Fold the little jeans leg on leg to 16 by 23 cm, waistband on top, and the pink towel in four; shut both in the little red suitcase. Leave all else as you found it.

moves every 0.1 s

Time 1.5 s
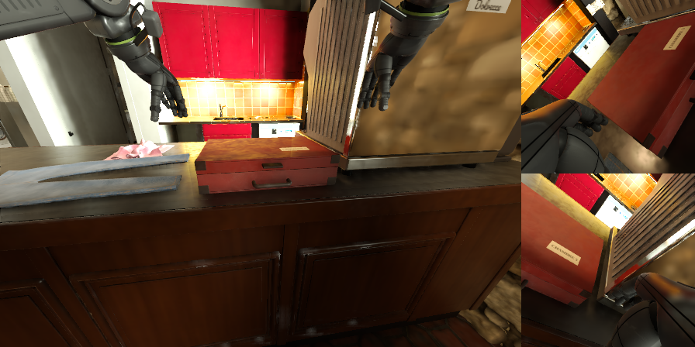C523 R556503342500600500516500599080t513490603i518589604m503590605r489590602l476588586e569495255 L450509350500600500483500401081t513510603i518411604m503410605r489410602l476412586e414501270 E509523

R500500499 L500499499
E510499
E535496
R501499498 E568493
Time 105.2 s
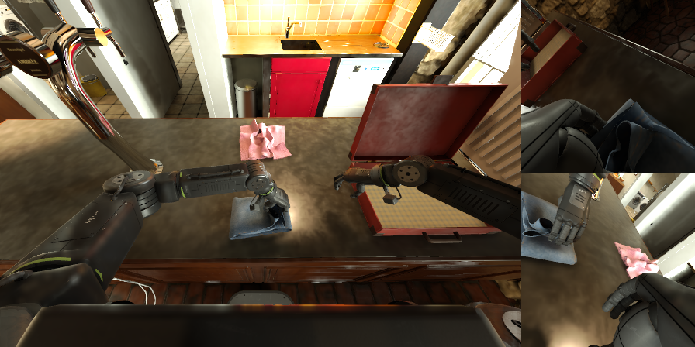C552 R572625327500600500423500564040t512513604i517566605m503566605r489566602l477568592e626563251 L512645319483598501402483503038t513487604i518436605m503436605r489436602l477435592e427586300 E500552

L507501498499500491500t501485498i500507499m500503499
L515503499499500492500t501480496i500510498m500506499r500505500l500504500
L527504499500500491500t501487497i500507499r500504500l500504500e517508500
L537504499500500491500t500496500m500504500r500504500l500505500e525509501
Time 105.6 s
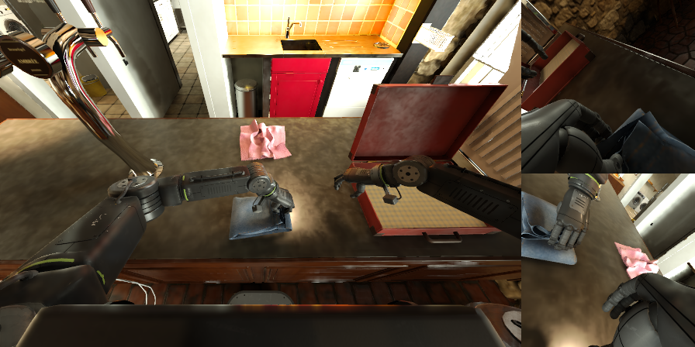C552 R572625327500600500423500564040t512513604i517566605m503566605r489566602l477568592e626563251 L518646319493600500400493503014t514469602i518445604m503441604r489442602l477440592e429589298 E500552

L543502499500500492500t499503501r500505500l500505500e532507503
L543498499t499505502i500500501r500504500l500504500
L536485499t499515502i500491501m500494501r500492500l500491500
L526471499501499499500l500490500
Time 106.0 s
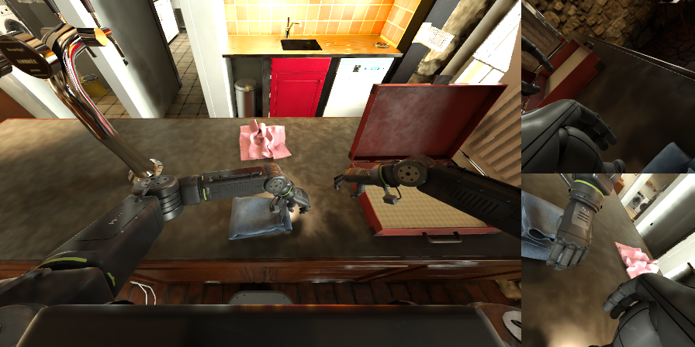C552 R572625327500600500423500564040t512513604i517566605m503566605r489566602l477568592e625563251 L533644319499600499400499504025t513478604i518441605m503440605r489442602l476440592e439590300 E500552

L506461499501498499500t500510501
L488458499501496499500
L471461499500495500500
L463467500500495500500
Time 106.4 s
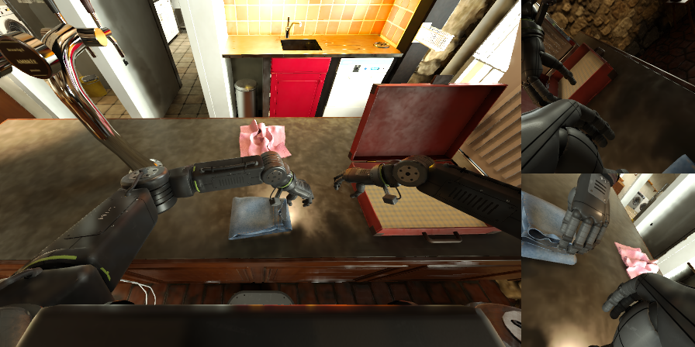C552 R572625327500600500423500564040t512513604i517566605m503566605r489566602l477568592e625563251 L530630319500600500400500499035t513485604i518437605m503437605r489437602l477435592e436585302 E500552

L461477500500493500500
L461487501500490500500
L461493501499487500500
L461495501499486500500
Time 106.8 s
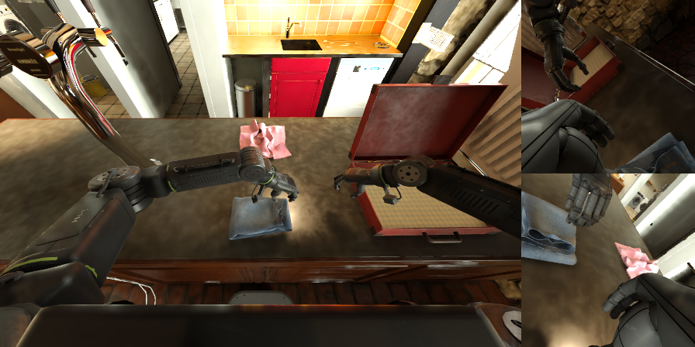C552 R572625327500600500423500564040t512513604i517566605m503566605r489566602l477568592e626563251 L517626320500600500401500487035t513485604i518437605m503437605r489437602l477435592e423582300 E500552

L460496501499486500500
L459496501500486500500e464493485
L457497502500486501500
L457497502500487501500
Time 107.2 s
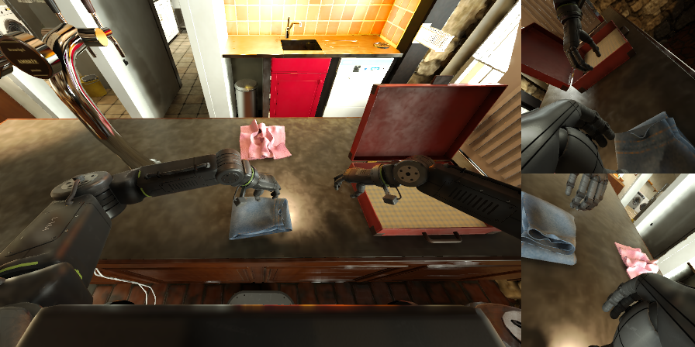C552 R572625327500600500423500564040t512513604i517566605m503566605r489566602l477568592e626563251 L503625321500600500405500470035t513485604i518437605m503437605r489437602l477435592e410581295 E500552

L456497502500486500500
L455497502500486500500
L454497502500486500500
L453498503499486500500
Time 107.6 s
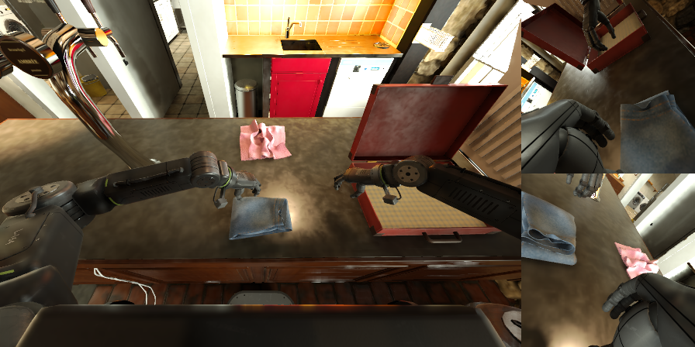C552 R572626327500600500423500564040t512513604i517566605m503566605r489566602l477568592e626563251 L490624322501600500410501456035t513485604i518437605m503437605r489437602l477435592e398579287 E500552

L451498503499486500500
L450498504500486500500
L449498504500486501500
L448499504500486501500
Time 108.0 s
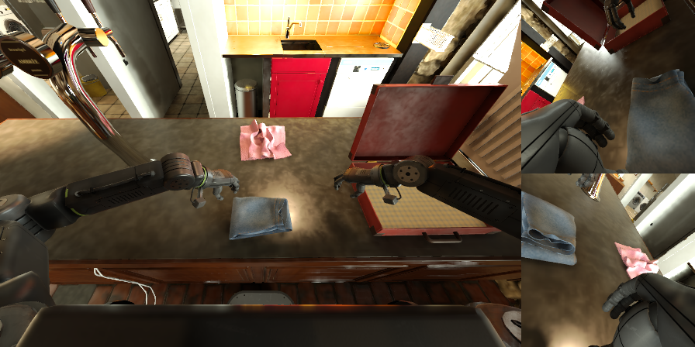C552 R572625327500600500423500564040t512513604i517566605m503566605r489566602l477568592e626563251 L473623324501600500419501442035t513485604i518437605m503437605r489437602l477435592e387575276 E500552

L448499504500487501500
L447500504500487500500
L451499505500488500500
L456500504500489500500
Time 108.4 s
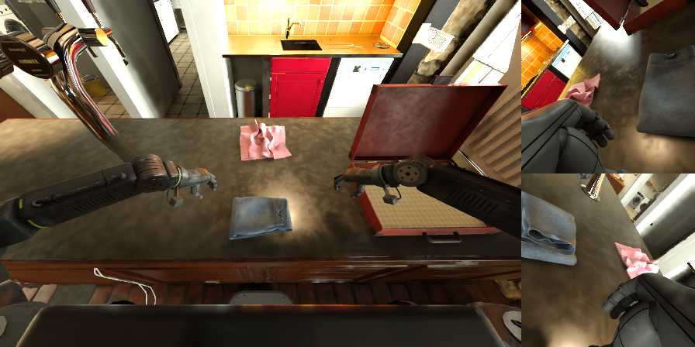C552 R572625327500600500423500564040t512513604i517566605m503566605r489566602l477568592e626563251 L453623326501600500430500429035t513485604i518437605m503437605r489437602l477435592e379569265 E500552

L465499503500491501500
L473499502500493501500
L484499501
hold
